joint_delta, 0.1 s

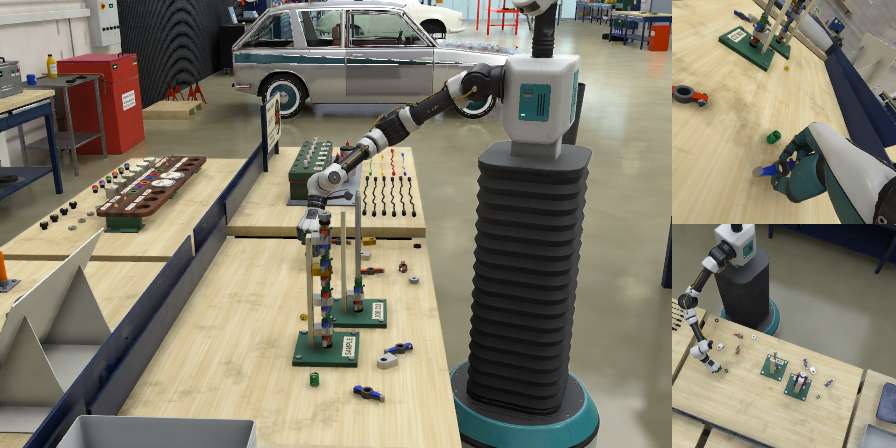R joints -13 60 68 95 -36 -46, 324 -616 785, 0 0 -100, 99 12 0, 9, tips 15 30 124, 16 65 125, 7 44 68, -9 40 60, -21 40 54. Torso joints 411. Base. Camera 2175 322 1587, -86 -40 -32, -42 91 -1

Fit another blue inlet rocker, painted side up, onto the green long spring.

R440522594404559679491t501512497i502489497m500500497r500501497l500501498 B500500500
